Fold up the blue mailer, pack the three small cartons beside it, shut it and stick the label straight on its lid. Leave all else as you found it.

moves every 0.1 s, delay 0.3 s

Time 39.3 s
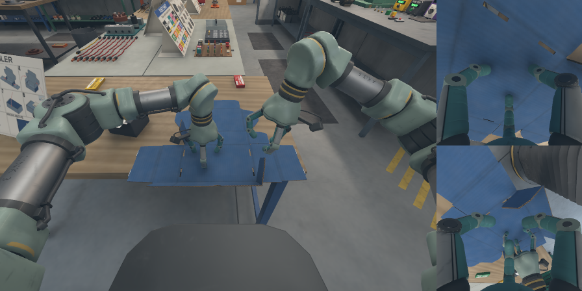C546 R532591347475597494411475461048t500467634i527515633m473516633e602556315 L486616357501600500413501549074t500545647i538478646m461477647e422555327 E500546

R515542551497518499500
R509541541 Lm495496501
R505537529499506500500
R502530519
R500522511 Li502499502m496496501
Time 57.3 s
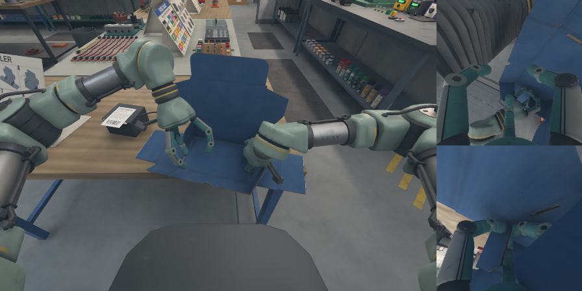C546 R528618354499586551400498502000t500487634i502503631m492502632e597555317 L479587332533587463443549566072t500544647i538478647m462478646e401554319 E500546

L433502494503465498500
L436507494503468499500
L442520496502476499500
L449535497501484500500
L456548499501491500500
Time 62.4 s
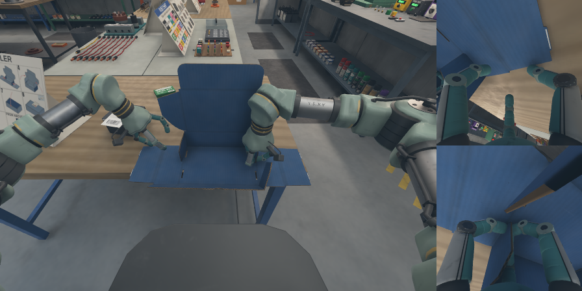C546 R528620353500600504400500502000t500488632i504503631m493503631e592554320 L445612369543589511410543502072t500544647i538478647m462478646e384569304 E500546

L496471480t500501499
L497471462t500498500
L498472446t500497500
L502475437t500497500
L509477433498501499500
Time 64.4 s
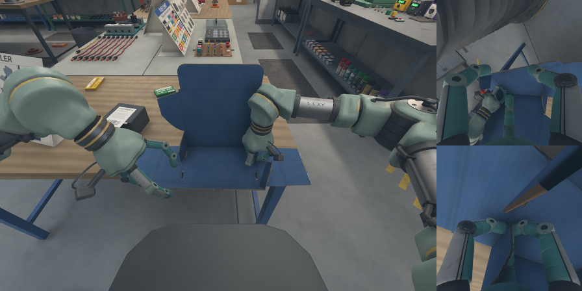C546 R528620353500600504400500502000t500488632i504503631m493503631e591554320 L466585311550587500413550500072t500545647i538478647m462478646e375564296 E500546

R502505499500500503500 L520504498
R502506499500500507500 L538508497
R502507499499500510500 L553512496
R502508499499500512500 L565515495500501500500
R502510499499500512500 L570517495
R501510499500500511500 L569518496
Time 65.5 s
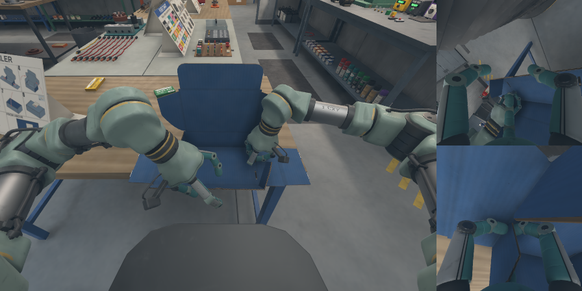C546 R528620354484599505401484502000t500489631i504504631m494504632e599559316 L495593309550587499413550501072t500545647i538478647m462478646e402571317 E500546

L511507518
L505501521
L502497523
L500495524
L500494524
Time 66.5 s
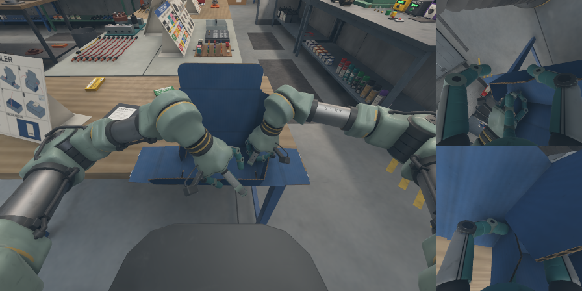C546 R528620354482598505402482502000t500490630i504504631m494504632e599560316 L508599321550587499413550501072t500544647i538478647m462478646e414574321 E500546

R499509498521504501500
R499509498522505501500
R499509498523505501500e510512491
R499509498523505501500
R499509498520504501500t500512493
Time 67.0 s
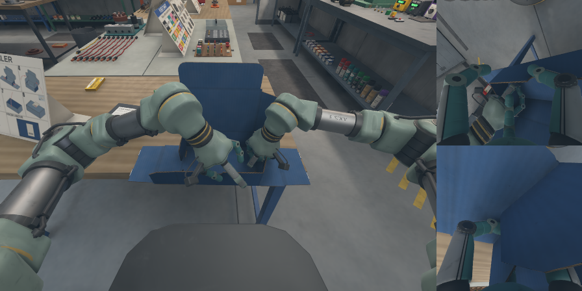C546 R528620354483596521402482502000t500490629i504505631m494504632e602561314 L508598325550587499413550501072t500544647i538478647m462478646e414572322 E500546

R499509498517504501500
R499509499511503500500 L497500497
R499510499t500513492m519488482 L493500494
L482499489
L470499487
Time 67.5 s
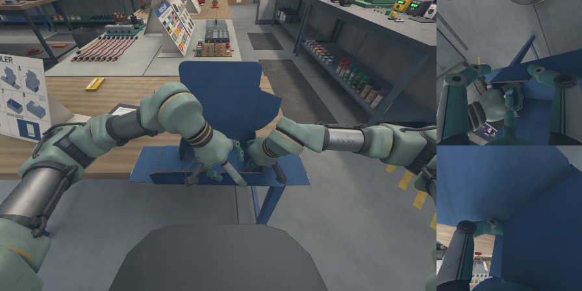C546 R528619354483588545402481501000t500490630i504505632m494505632e606564311 L508598325550587499413550501072t500545647i538478647m462478646e414573322 E500546

L454499488
L442500492
L433500495
L430500497500501500500
L429500498
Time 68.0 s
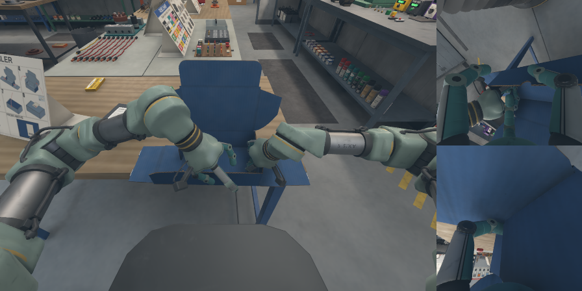C546 R528619354484585550402480502000t500490630i504505632m494505632e606564310 L501598321550587500413550501072t500545647i538478647m462478646e406573318 E500546

L432500499
L443500501
L457499501
L474499501
hold
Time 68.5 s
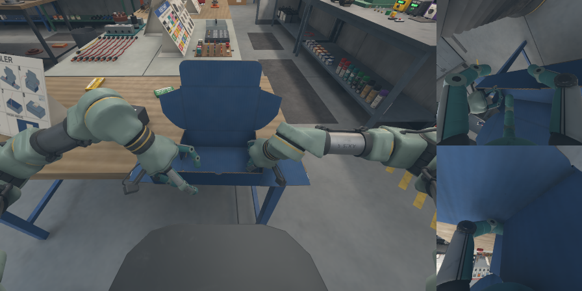C546 R528619354484585550402480502000t500489630i503504632m494505632e606564310 L478598320550586499414550502072t500545647i538478647m462478646e383572302 E500546

hold
hold
hold
L498500505
L496500510
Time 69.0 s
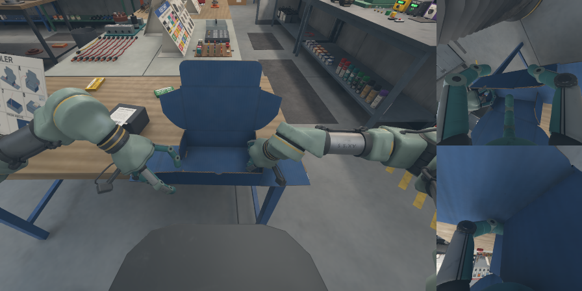C546 R528619354484585550402480502000t500489630i503504632m494505632e606564311 L464598321550586499414550502072t500545647i538478647m462478646e374570294 E500546

L495499520500501500500
L496499528500502500500
L500498534500504500500
L506498536500508500500
L514498533500516500500
L521498528500524500500
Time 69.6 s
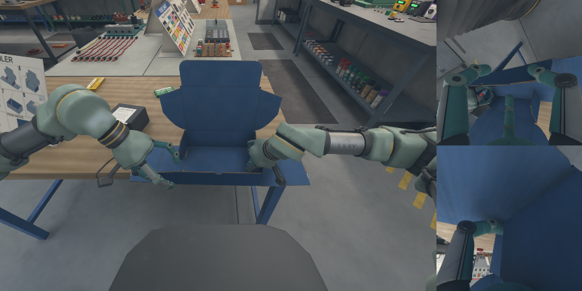C546 R528619354484585550402480502000t500489630i503504632m494505632e606564311 L463598325550587499414550502072t500545647i538478647m462478646e375570295 E500546

L529498521501532500500
L534498513501536500500
L536498504501537500500
L537499495500538500500
L535499486500538500500
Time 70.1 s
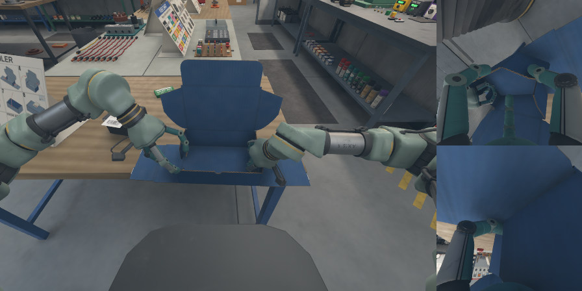C546 R528619354484585550402481502000t500489630i503504632m493504632e606564311 L468598337549586487416550521072t500545647i538478647m462478646e384567305 E500546

L532500478500538500500
L526500472501535500500t500499500
L521500469500531500500
L514500471500524500500
L509500477500517500500
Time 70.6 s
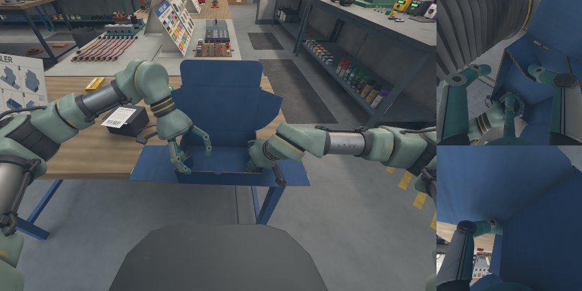C546 R528619354484585550402480502000t500489630i503504632m493504632e606564310 L480598334537587466436550558073t500545647i538478647m462478646e401561318 E500546

L503500490500507500500t500498499
L499498502500499499500
L496491513500493499500
L495483518500491499500
L493473516500491500500t500499500
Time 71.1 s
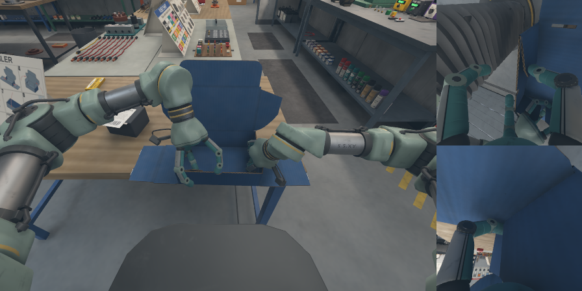C546 R528619354484585550402480502000t500489630i503504632m493504632e606564310 L486598325524587457457550576072t500545647i538478647m462478646e408559322 E500546

L490468511500491500500
L477470505501486500500
L463478502502480499500t500501501
L448487499503472498500
L438494498503467498500
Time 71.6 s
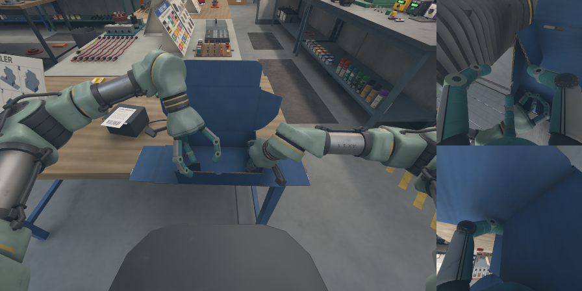C546 R528619354484585550402480502000t500489630i503504632m493505632e606564310 L484592330529587459451550571071t500543646i538478647m462478646e407555321 E500546

L433497497503464498500
L432499496503463498500
L433502496503465498500
L436507496503468498500
L441520498502475499500
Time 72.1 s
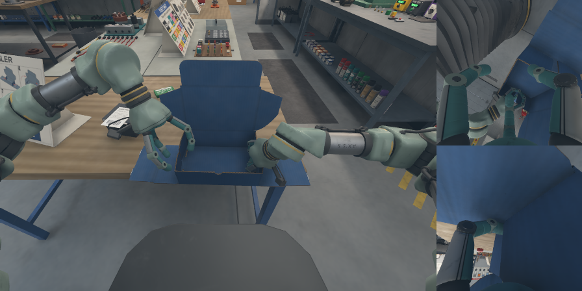C546 R528619354484585550402480502000t500489630i503504632m493504632e606564310 L467586331542587475430549552072t500544647i538478647m462478646e386556309 E500546

L448534499502483499500
L455547500501491500500
L462554500
L472556500
L481553500
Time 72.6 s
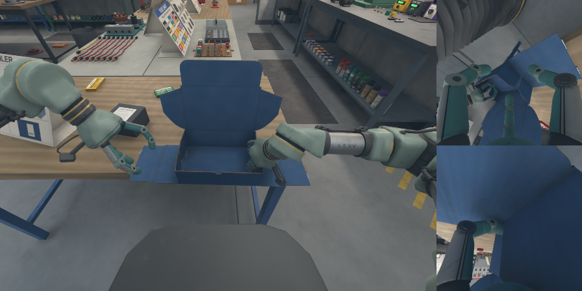C546 R528619354484585550402481502000t500489630i503504632m493504632e606564311 L443591330550586496416550523072t500544647i538478647m462478646e366560285 E500546

L490543500
L496532499
L499519499
hold
hold
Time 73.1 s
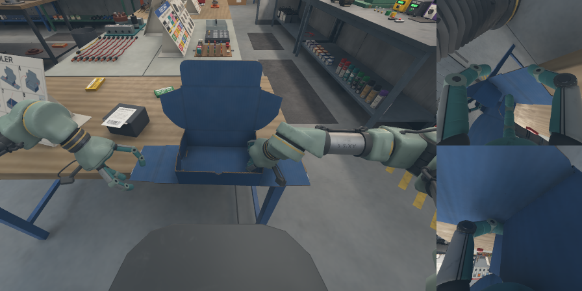C546 R528619354484585550402481502000t500489630i503504632m493504632e606564311 L432611331550586498416550520072t500544647i538478647m462478646e362566275 E500546

hold
hold
L503499501
L507499502
L513499503
L517497504
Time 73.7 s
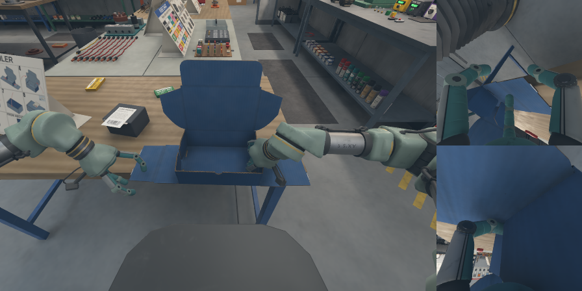C546 R528619354484585550402481502000t500489630i503504632m493504632e606564311 L432616331550586499415549520072t500544647i538478647m462478646e362567274 E500546

L517490504501500497500
L515481504502500494500
L511468504505500490500
L509458505506500487500
L509452508507499485500
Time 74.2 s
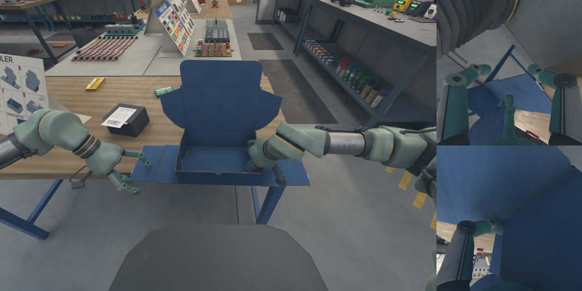C546 R528619354484585550402481502000t500489630i503504632m493504632e606564311 L436616332550586499416550520072t500544647i538478647m462478646e363569277 E500546

L511449511508499483500t500499499
L514450513508499482500
L518451513508498482500
L523454514508498482500
L529457514508497482500t500498500
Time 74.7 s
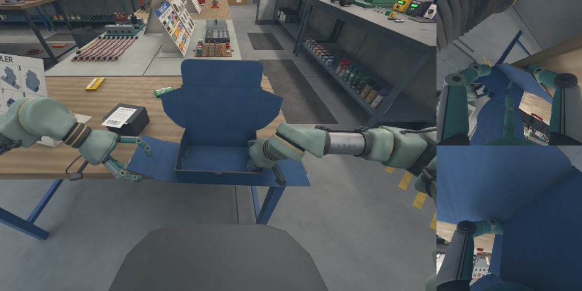C546 R529619354484585550402481502000t500489630i503504632m493504632e606564311 L440601334563577505424561524073t500545647i538478647m462478646e362567276 E500546

L534462514509497481500
L539466513509496481500
L542472512508496481500t500498500
L546477510507496480500
L547485507506496479500
